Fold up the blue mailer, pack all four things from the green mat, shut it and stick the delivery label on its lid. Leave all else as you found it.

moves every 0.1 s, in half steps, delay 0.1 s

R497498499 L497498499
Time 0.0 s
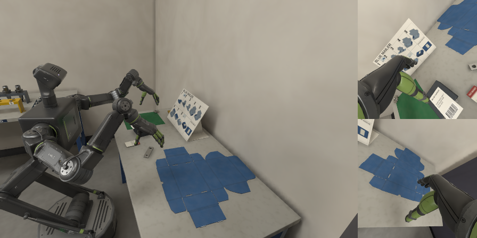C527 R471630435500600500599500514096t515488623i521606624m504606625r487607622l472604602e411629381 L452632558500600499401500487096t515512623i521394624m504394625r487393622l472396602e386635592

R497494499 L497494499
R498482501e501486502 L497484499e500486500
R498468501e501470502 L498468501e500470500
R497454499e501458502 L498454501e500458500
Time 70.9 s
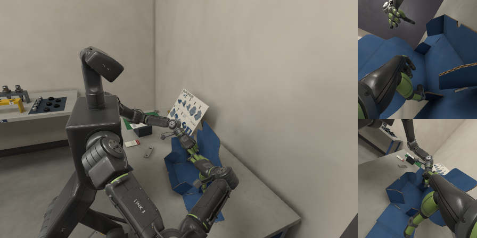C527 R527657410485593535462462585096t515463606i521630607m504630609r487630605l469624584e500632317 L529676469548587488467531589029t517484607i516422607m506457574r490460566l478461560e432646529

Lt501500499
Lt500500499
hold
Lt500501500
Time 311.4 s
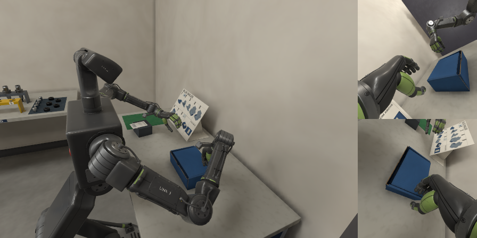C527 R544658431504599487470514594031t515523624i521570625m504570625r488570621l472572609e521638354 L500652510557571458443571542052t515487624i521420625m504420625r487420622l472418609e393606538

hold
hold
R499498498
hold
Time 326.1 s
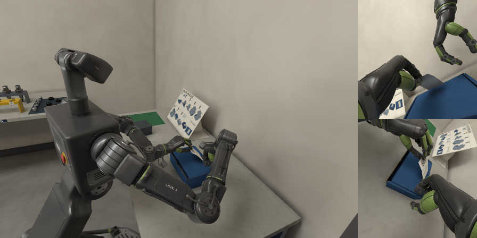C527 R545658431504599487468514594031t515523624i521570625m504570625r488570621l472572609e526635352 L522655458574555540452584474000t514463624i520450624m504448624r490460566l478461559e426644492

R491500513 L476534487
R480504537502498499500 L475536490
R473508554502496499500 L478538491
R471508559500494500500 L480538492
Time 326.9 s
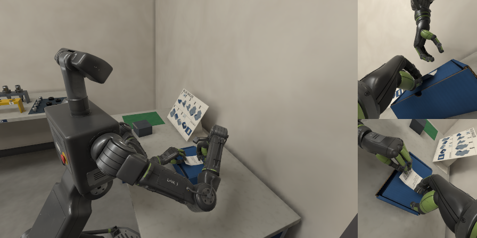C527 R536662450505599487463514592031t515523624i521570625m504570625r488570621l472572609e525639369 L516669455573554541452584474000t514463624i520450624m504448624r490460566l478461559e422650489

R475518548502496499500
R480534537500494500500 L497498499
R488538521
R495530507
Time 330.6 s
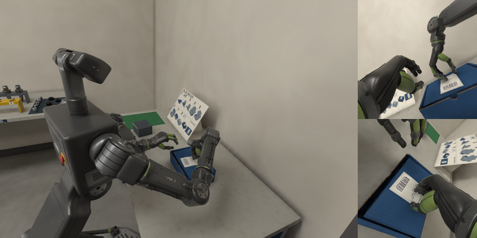C527 R532671459505599491460510591032t515523624i521569625m504571625r488570621l472572609e522643374 L499652469575558531445581480020t515471624i524435625m506436625r490460566l478461559e398637512

L470492602497534513500e385396561
Ri500521502m501503502 L469490600495534513500
Ri500522502 L472490601495534513500
L472492601495534513500
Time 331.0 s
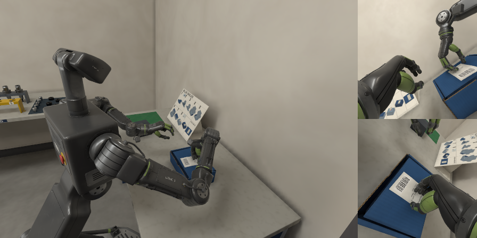C527 R533671459505599491460510591031t515523624i521568625m504571626r488570621l472572609e522643374 L492650490575566511435576492020t515471624i524435625m506436625r490460566l478461559e374618521

Ri500522501m500502502 L476496579497526513500
Ri500523501 L488500539497514508500
hold
hold
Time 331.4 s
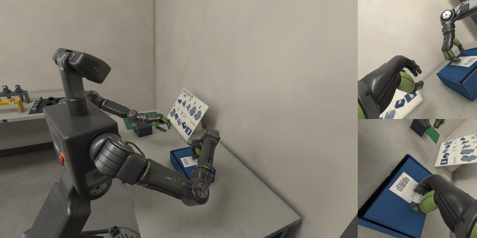C527 R532671459505599491460511591031t515523624i521568625m504570626r488570621l472572609e522643374 L488649503571570498430571501020t515471624i524435625m506436625r490460566l478461559e366615521

Ri500524501m500503501
Rm500502501
Ri501525501
L505504502
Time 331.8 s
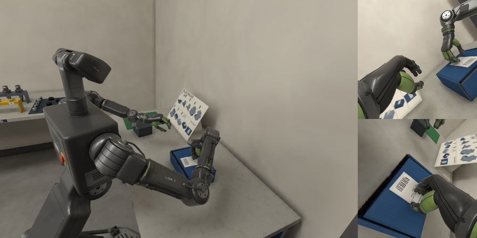C527 R532671459505599491460510591031t515523624i521568625m504571626r488570621l472572609e522643374 L488649502571570498430571501020t515471624i524435625m506436625r490460566l478461559e366615521

hold
Ri501525500
hold
Ri501526500
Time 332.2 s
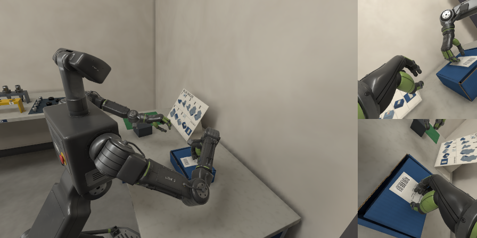C527 R533671459505599491460510591032t515523624i521570625m504571625r488570621l472572609e522643374 L489649503571570498430571501020t515471624i524435625m506436625r490460566l478461559e366615521

hold
R497516495i501524501m500501501
R497494495
R488480493i501520501
R474472488i501508500m500499499
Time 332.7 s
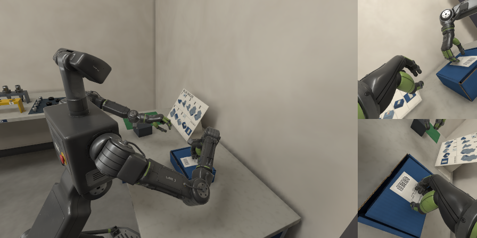C527 R532670458505599489460512591043t515523624i522590626m504572626r488570621l472572609e522642374 L489650503571570498430571501020t515471624i524435625m506436625r490460566l478461559e366615521

R462474477i499483500
R452486470i499478500m500499499
R458506474i499481499m500499500
R469526482
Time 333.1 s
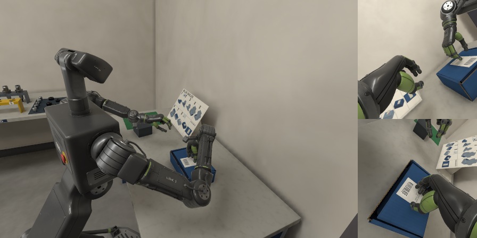C527 R523667453506599488460513591034t515523624i521573626m504570625r488570621l472572609e522644369 L489649503571570498430571501020t515471624i524435625m506436625r490460566l478461559e366615521

R481532489
R491524495
R496518497
R498520496
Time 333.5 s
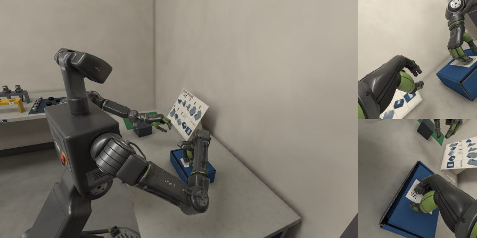C527 R521672453506599488460513591031t515523624i521569625m504569625r488570621l472572609e520646367 L489650503571570498430571501020t515471624i524435625m506436625r490460566l478461559e366615521

R500522496
R501522493m500503501
Ri500504501m500504501
Ri501505502m500505502
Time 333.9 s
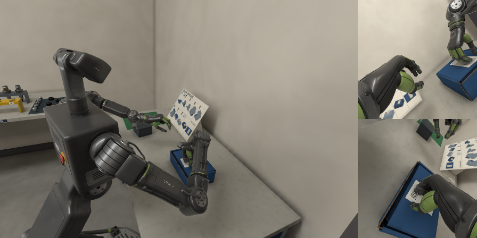C527 R521672453505599490460511591029t515524624i521567624m504567624r488570621l472572609e520646367 L489650503571570498430571501020t515471624i524435625m506436625r490460566l478461559e366615521

Rm500506502
Ri501506502
Rm499507502
R501514493i500507502
R501500493i500507502m499507502
R501488493i500507502
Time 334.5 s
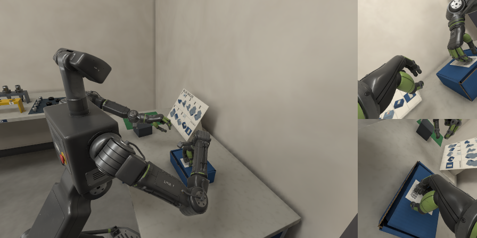C527 R521672452505599489460512591032t515524624i521569625m504571625r488570621l472572609e520646367 L489650503571570498430571501020t515471624i524435625m506436625r490460566l478461559e366615521

R498476496
R501452493i500501500m500499500
R506428486i500496499m501496499
R521432465
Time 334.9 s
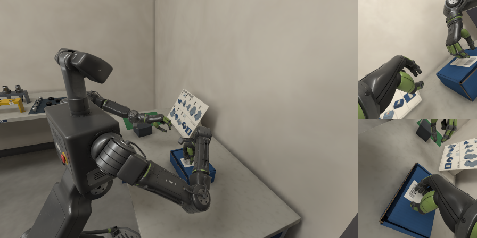C527 R522663451506599488460513591035t515524624i521573626m504573626r488570621l472572609e523642368 L489650503571570498430571501020t515471624i524435625m506436625r490460566l478461559e366615521

R536454442
R548476425m500499500
R552486421
R552488421
